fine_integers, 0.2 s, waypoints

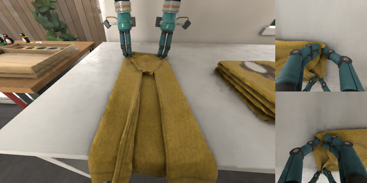R 630 -79 19, -6 7 -100, -100 0 6, 9, tips 0 -13 146, 12 14 146, -12 11 147. L 634 72 19, -8 -7 -99, 100 0 -8, 6, tips 0 12 146, 12 -12 146, -12 -11 146. Base. Head 3 42. Camera 185 5 184, 74 4 -67, 5 -100 0
62983,-7898,1910,-22158,22158,1403,860,0,-1347,14581,1152,1393,14628,-1152,1054,14667,63408,7173,1856,-22079,-22208,1601,642,0,1192,14558,1151,-1188,14590,-1151,-1131,14622,0,0,0,538,7345

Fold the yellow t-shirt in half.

62740,-7909,1605,-22155,22174,1432,0,0,-799,14530,1151,945,14631,-1151,553,14664,63171,7253,1455,-22062,-22200,1599,0,0,694,14559,1152,-791,14692,-1152,-735,14673,10,0,0,538,7342
